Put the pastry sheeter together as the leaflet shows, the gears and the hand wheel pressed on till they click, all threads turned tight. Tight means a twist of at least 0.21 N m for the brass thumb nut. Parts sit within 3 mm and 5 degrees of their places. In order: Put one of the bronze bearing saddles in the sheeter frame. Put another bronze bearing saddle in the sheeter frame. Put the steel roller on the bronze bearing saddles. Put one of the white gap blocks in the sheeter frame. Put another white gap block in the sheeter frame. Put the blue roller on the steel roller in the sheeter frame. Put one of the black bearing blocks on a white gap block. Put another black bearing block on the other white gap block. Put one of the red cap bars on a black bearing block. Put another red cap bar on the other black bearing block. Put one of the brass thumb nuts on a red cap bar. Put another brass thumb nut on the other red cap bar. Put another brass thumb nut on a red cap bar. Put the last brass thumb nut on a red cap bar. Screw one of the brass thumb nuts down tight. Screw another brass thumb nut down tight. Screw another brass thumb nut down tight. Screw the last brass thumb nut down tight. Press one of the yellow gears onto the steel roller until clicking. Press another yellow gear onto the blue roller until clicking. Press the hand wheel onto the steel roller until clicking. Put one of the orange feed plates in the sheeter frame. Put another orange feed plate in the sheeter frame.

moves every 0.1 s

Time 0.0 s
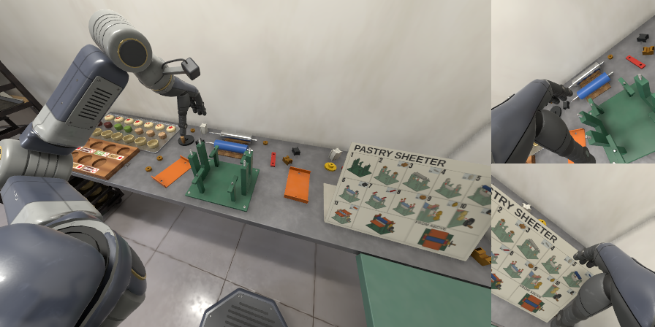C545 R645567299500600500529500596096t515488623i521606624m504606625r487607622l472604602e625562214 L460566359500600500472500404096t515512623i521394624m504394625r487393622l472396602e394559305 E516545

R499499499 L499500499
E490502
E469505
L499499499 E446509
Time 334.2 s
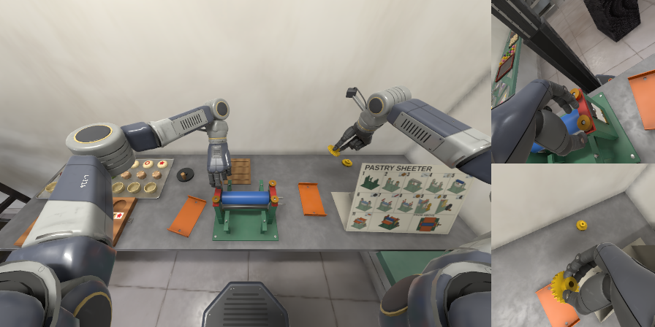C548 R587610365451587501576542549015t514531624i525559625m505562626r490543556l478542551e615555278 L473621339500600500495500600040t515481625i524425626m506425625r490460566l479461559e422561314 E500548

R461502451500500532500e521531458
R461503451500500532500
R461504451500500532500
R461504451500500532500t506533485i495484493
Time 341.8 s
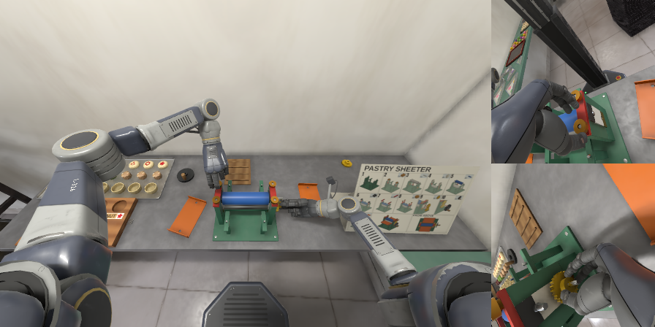C548 R536655331400502500502587550019t517529624i524563626m502562626r490543556l478542551e598618240 L469621339500600501475499597040t515481625i524425626m506425625r490460566l479461560e414563311 E500548

Rt499491500i499509500m501509500r500499502l500499501e503500501 L483495493500472500500
R508498499t499485500i500515500m502515500r500498506l501498505 L481493493500470499500
R518499499t499489500r500499504l500499504 L480494492500469499500
R530500499m503508500r500497504l501498504 L480495491500468499500
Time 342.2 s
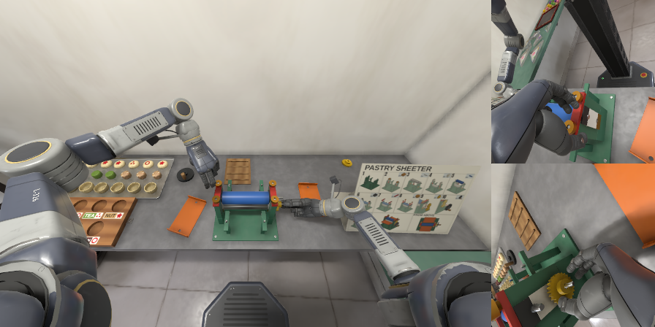C548 R540654331400502500502587550045t516516624i524576626m503575626r490541560l479540555e600617239 L461618336500600501436500577040t515481625i524425626m506425625r490460566l479461560e398563301 E500548

R540499498m503503500r500498504l501498503 L481495492500468500500
R547499498e511490501 L481494493500468500500
R549499499l500500502e512488505 L481494492500468500500
R543494501500500496500t500501500r500500502e513486505 L481494492500468500500
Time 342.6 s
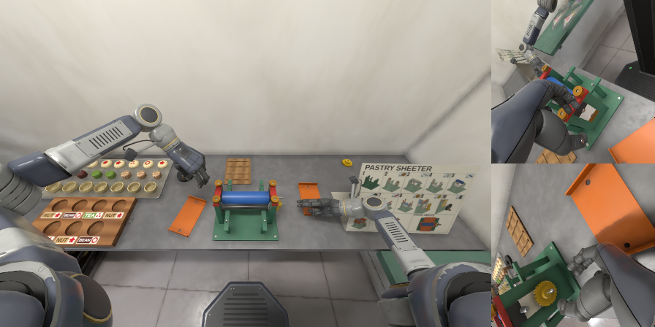C548 R560654330400502500502587550049t515514624i524579626m506578626r490539564l479538558e604613240 L453616333500600501407500537040t515481625i524425626m506425625r490460566l479461560e383563285 E500548

R532487503500500491500l500500501e515483504 L480495492500468500500
R518478506500500485500r500501501l500500501e519477503 L480495492500468499500
R506469510501500480500r500501501e523470505 L480494492500468499500
R500461513501501474500l500501501e527459511 L480494492500468500500
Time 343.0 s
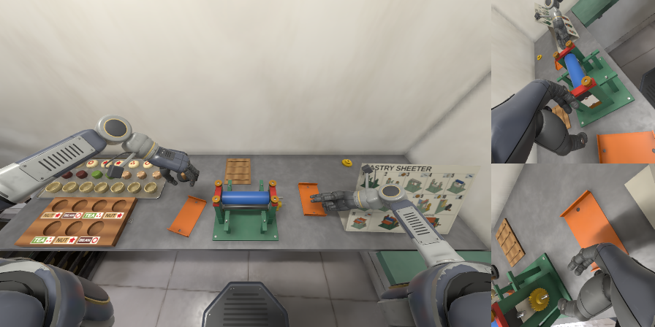C548 R569646333403524500520584550048t515515624i524579626m506578626r490540565l479538559e612603241 L444614330500600501401500489040t515481625i524425626m506425625r490460566l479461560e374561267 E500548

R498456515500501470500e517474508 L481494493499469500500e490492462
R498452516500500468500e524440533 L481494493500469500500e492489464
R498451518499500467500e524419545 L480495493500468500500e495482463
R497450518499500465500e510421551 L481495492500468500500e499474466
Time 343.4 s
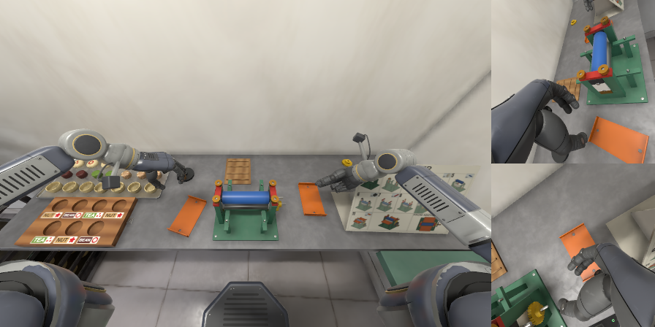C548 R570628341425566499557566549048t515515624i524579626m506578626r490540566l478539560e622578254 L436611328500600500417500444040t515481625i524425626m506425625r490460566l479461560e370555251 E500548

R496451518500501466500e495433551 L481494492500468499500e502470468
R496453517501501467500e484438550 L481494492500469499500e505470473
R496454516501500468500e475447549 L482495492499470500500e505479479
R497459515500500471500e473468544 L484495493500473500500e503494483
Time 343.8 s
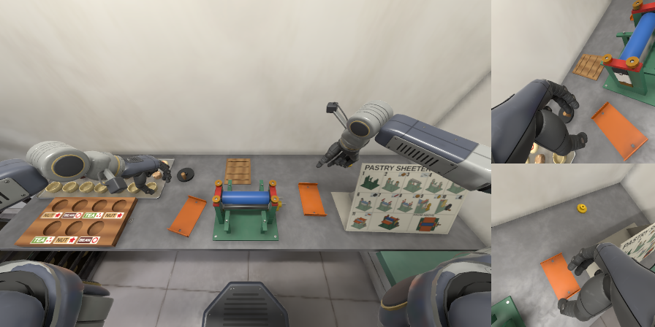C548 R570608349467594500582529549048t515515624i524579626m506578626r490540566l478539560e616551275 L428609325500600500451500413040t515481625i524425626m506425625r490460566l479461560e372543238 E500548

R497465513500500475500e474486538 L487495495500476500500e500502487
R498473509500501480500e478496530 L490497496500481500500
R499480506500501485500e482495521 L493497496500486500500e500500496
R500489503500500491500 L496498497500492500500e499504498
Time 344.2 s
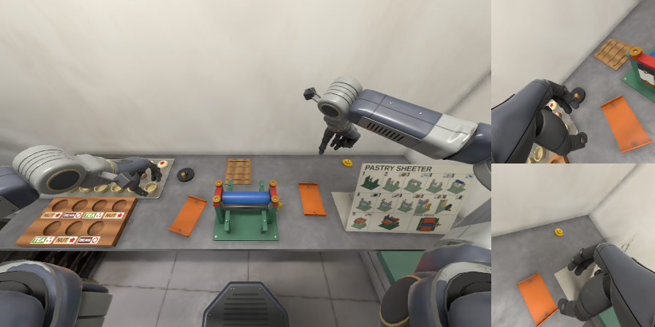C548 R570596353497600500588502548048t515515624i524579626m506578626r490540566l478539560e607546288 L423608323500600500479500402040t515481625i524425626m506425625r490460566l479461560e373543233 E500548

R500496500 L499499498500497500500
R501499499
hold
hold
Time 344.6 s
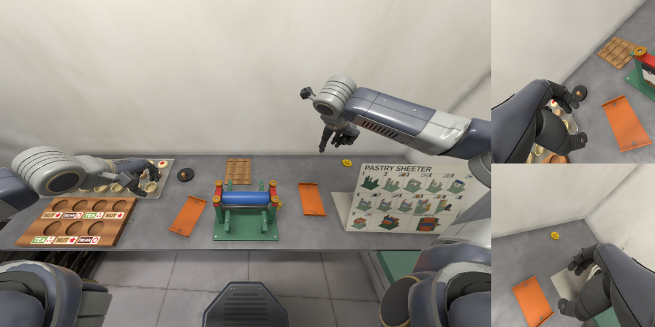C548 R570595354501600500587499549048t515515624i524579626m506578626r490540566l478539560e606545290 L423608323500600500482500402040t515481625i524425626m506425625r490460566l479461560e372544233 E500548

L500499499
hold
R501501498
hold
R501500499
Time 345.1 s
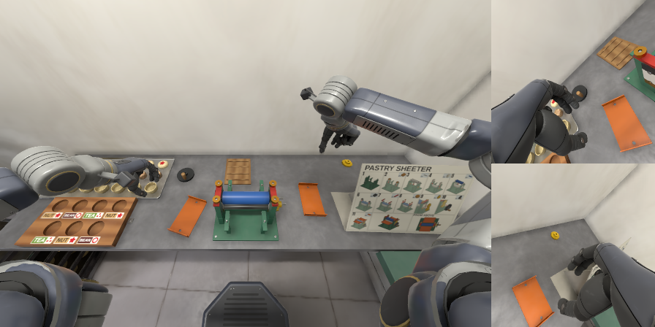C548 R570595354500600500587500549048t515515624i524579626m506578626r490540566l478539560e606546289 L422608323500600500481500402040t515481625i524425626m506425625r490460566l479461560e372544233 E500548

hold
hold
hold
Le497514501
Le495525500
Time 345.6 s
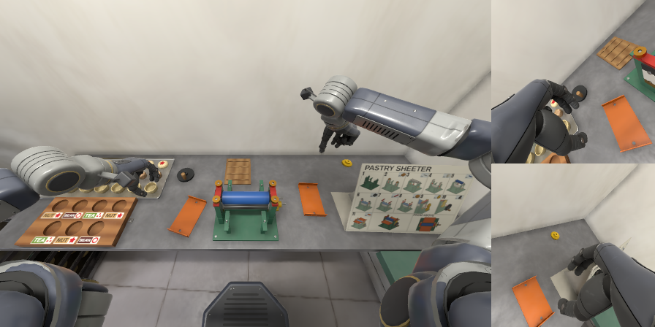C548 R570595354500600500587500549048t515515624i524579626m506578626r490540566l478539560e606546289 L422608323500600500481500402040t515481625i524425626m506425625r490460566l479461560e372546233 E500548

Le497524503
hold
hold
hold
hold
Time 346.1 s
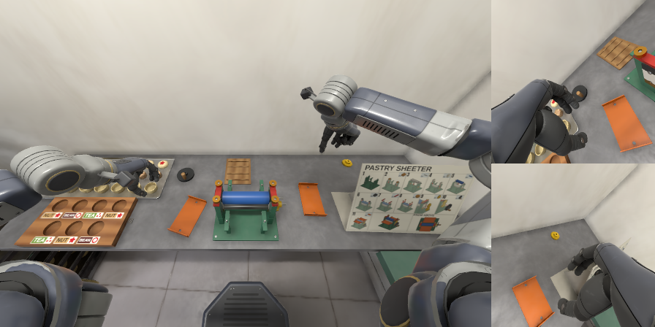C548 R570595354500600500587500549048t515515624i524579626m506578626r490540566l478539560e606546289 L423607323500600500481500402040t515481625i524425626m506425625r490460566l479461560e371552233 E500548

Re500511503
Re500521505
Re500519504
hold
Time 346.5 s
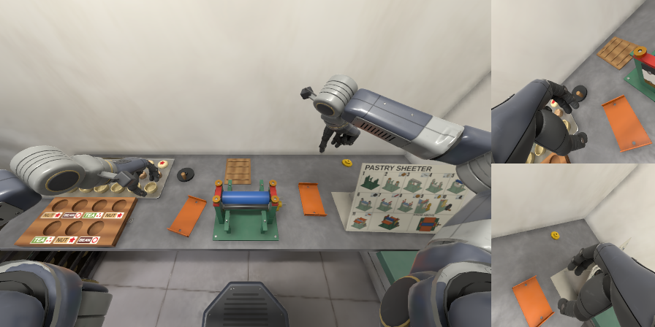C548 R570595354500600500587500549048t515515624i524579626m506578626r490540566l478539560e606552290 L423607323500600500481500402040t515481625i524425626m506425625r490460566l479461560e371552233 E500548

hold
hold
B501498500
B505492500
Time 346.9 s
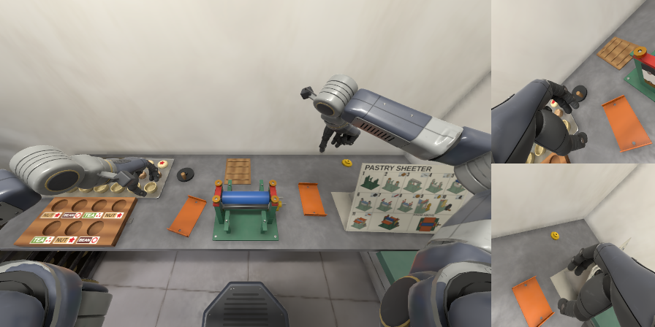C548 R571595354501600500587499549048t515515624i524579626m506578626r490540566l478539560e607552291 L423607323500600500481500402040t515481625i524425626m506425625r490460566l479461560e371552233 E500548

B510484500
B516475500
B521466500
B526458500
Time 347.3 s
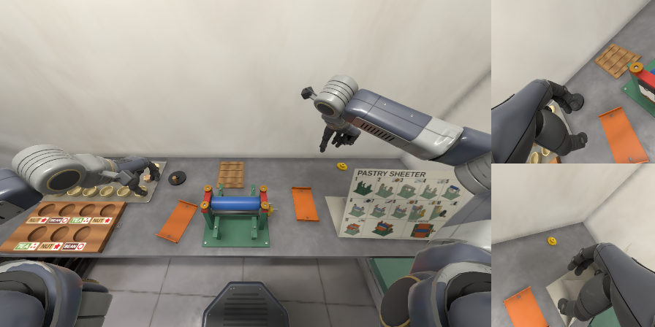C548 R571595354501600500587499548048t515515624i524579626m506578626r490540566l478539560e605552290 L423607323501600500481500402040t515481625i524425626m506425625r490460566l479461560e370552233 E500548

B529452500
B532448499
B534445499
B535444500
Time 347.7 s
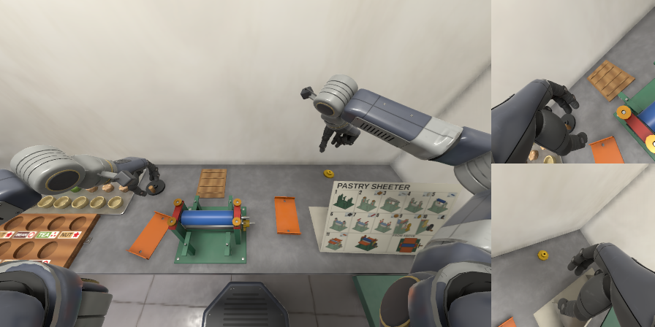C548 R570595354500600500587500549048t515515624i524579626m506578626r490540566l478539560e607552291 L423607323500600500481500402040t515481625i524425626m506425625r490460566l479461560e371552233 E500548

B534444500
B533445500
B532448500
B530453500
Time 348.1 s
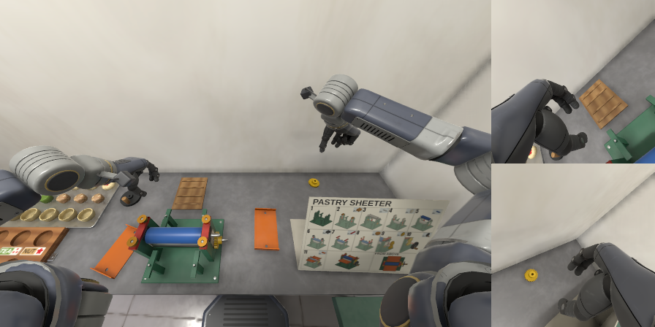C548 R570595354500600500587500549048t515515624i524579626m506578626r490540566l478539560e603552289 L422607323500600500481500402040t515481625i524425626m506425625r490460566l479461560e368552231 E500548

B526458499
B521465500
B516473500
B511482500
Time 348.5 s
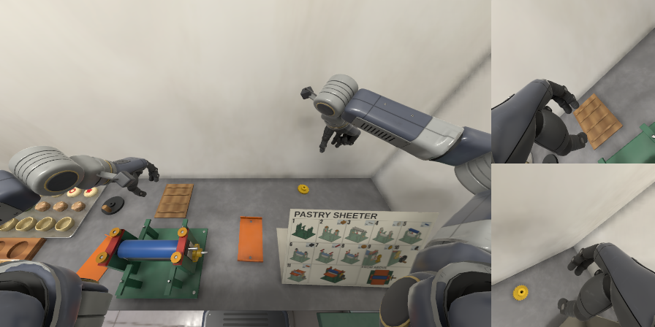C548 R570595353500600500587500549048t515515624i524579626m506578626r490540566l478539560e604552289 L422607322500600500481500402040t515481625i524425626m506425625r490460566l479461560e369552231 E500548

B506491500
hold
hold
hold
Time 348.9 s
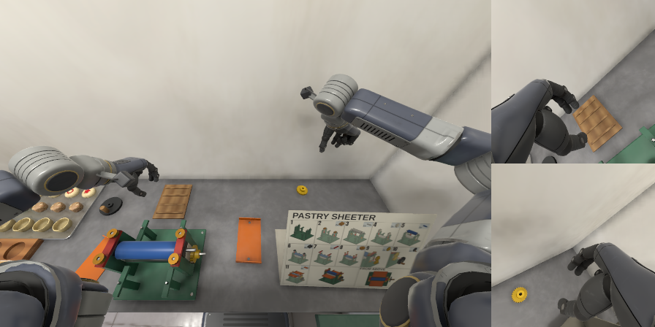C548 R570594354500600500587500549048t515515624i524579626m506578626r490540566l478539560e607552291 L423607323500600500481500402040t515481625i524425626m506425625r490460566l479461560e372552233 E500548

hold
hold
hold
hold
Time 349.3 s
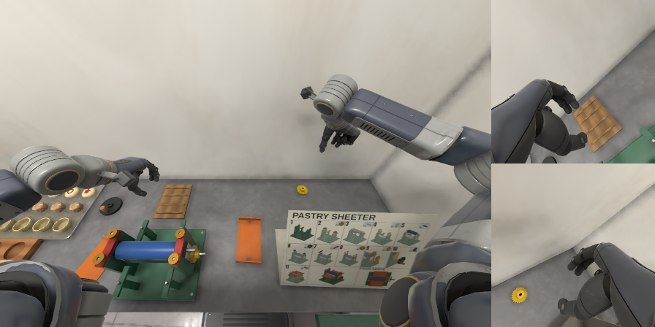C548 R570595354500600500587500549048t515515624i524579626m506578626r490540566l478539560e606552290 L422607323500600500481500402040t515481625i524425626m506425625r490460566l479461560e371552233 E500548

hold
R499501498
R500509499e500499500
R500519499e500495499
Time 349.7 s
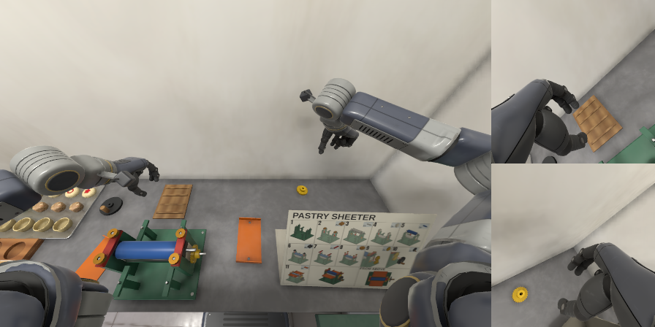C548 R570597354500600500587500549048t515515624i524579626m506578626r490540566l478539560e607552291 L423607323500600500481500402040t515481625i524425626m506425625r490460566l479461560e371552233 E500548

R501529499e500502500
R500537499
R500545499
R499551499e500526503
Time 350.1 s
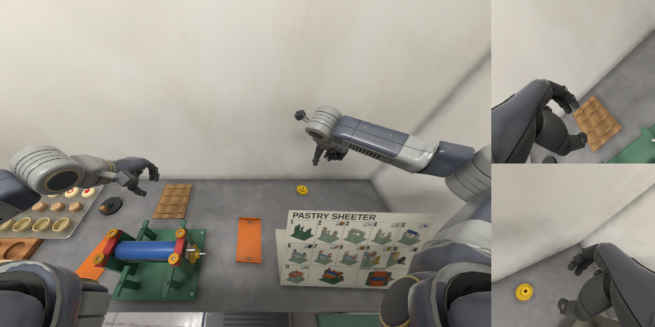C548 R570615354500600500587500549048t515515624i524579626m506578626r490540566l478539560e607557291 L422607323500600500481500402040t515481625i524425626m506425625r490460566l479461560e371552233 E500548

R499556498e497528503
R499557498e497529502
R500555498e495534501
R500551499
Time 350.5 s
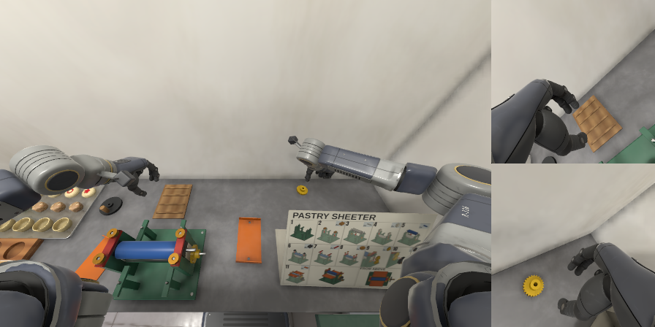C548 R570637354500600500587500549048t515515624i524579626m506578626r490540566l478539560e605570292 L423607323500600500481500402040t515481625i524425626m506425625r490460566l479461560e371552233 E500548

R499544501501499500500
R499536503
R500526511
R501518518e487507510
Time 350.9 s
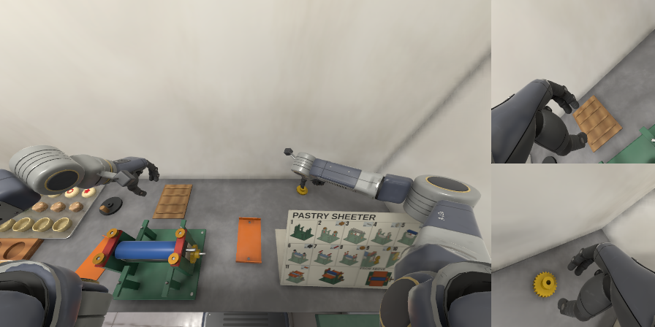C548 R570655358500600500587499549048t515515624i524579626m506578626r490540566l478539560e602580292 L422607323500600500481500402040t515481625i524425626m506425625r490460566l479461560e371552233 E500548

R500515515e488505509
R500515508e492505505
R501509503e495504503
Re498502501
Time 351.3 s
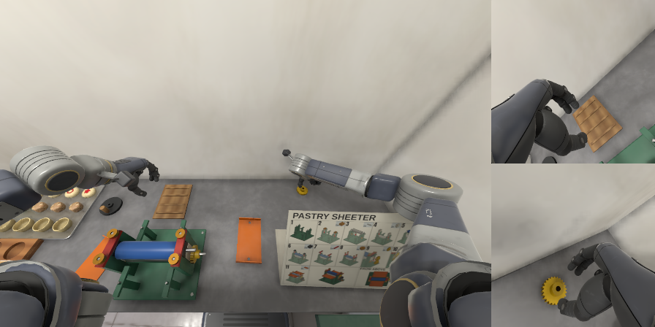C548 R570660361501600500587499549048t515515624i524579626m506578626r490540566l478539560e598582295 L423607323500600500481500402040t515481625i524425626m506425625r490460566l479461560e371552233 E500548

hold
hold
hold
R500500499
Re498494504
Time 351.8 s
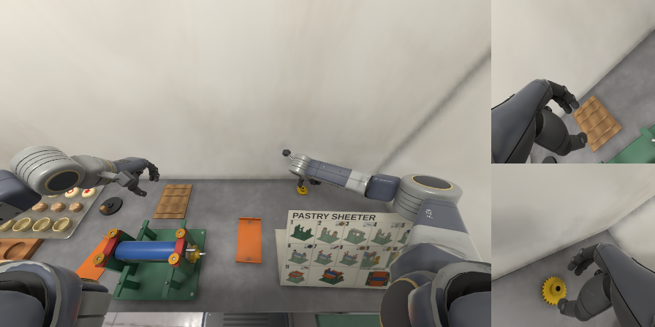C548 R570660361500600500587499549048t515515624i524579626m506578626r490540566l478539560e598582295 L423607323500600500481500402040t515481625i524425626m506425625r490460566l479461560e371552233 E500548

Re497483509
Re494476513
Re492471514
Re489472514
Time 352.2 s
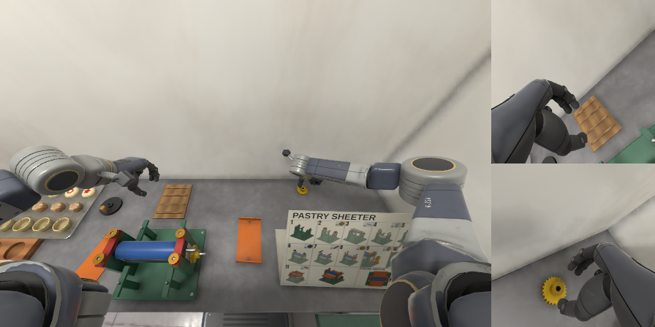C548 R570660361501600501587499549048t515515624i524579626m506578626r490540566l478539560e596573299 L422607323500600500481500402040t515481625i524425626m506425625r490460566l479461560e371552233 E500548

Re492481509
hold
hold
hold
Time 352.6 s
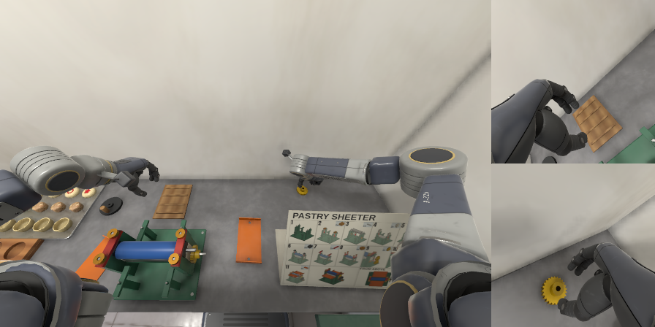C548 R570660361500600501587499549048t515515624i524579626m506578626r490540566l478539560e595568302 L423607323500600500481500402040t515481625i524425626m506425625r490460566l479461560e371552233 E500548

R501506499
R500514499
R500519500
R501520500499500500500
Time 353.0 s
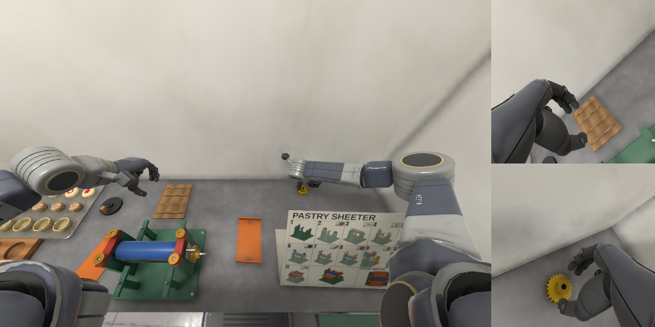C548 R570667361500600500587500549048t515515624i524579626m506578626r490540566l478539560e593572302 L423607323500600500481500402040t515481625i524425626m506425625r490460566l479461560e371552233 E500548

R501517499e493510503
R501513499e495506502
R500507499
hold
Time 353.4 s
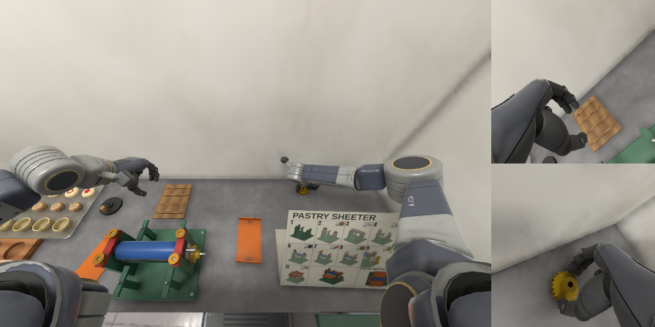C548 R570671361500600499587500549048t515515624i524579626m506578626r490540566l478539560e591575303 L423607323500600500481500402040t515481625i524425626m506425625r490460566l479461560e371552233 E500548

hold
R501499499
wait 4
R500498499
hold
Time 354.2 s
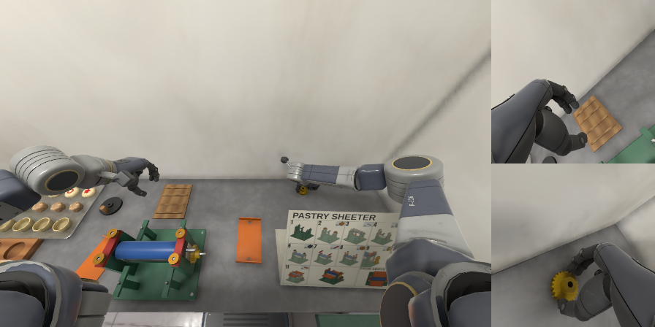C548 R570671361500600500587500549048t515515624i524579626m506578626r490540566l478539560e591575303 L423607323500600500481500402040t515481625i524425626m506425625r490460566l479461560e371552233 E500548

hold
R501500499
Rt500508500i500491500m500491500
Rt500512500i500488500m500487500
Rt500512500i500487500m500487500
Rt500511500i500487500m500487500
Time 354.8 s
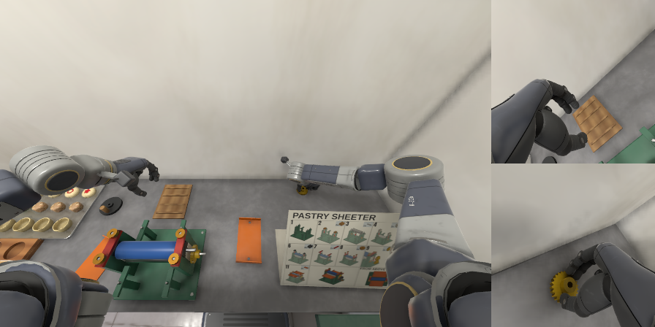C548 R570671361500600500587500549027t515525624i524568626m506567626r490540566l478539560e591575303 L423607323500600500481500402040t515481625i524425626m506425625r490460566l479461560e371552233 E500548

Rt500510500i500488500m500494500
Ri500493499
Rt501511496i498494497m500494496r500500499l500500499
Rt503524491i497489495m499488494r500500497l501500497
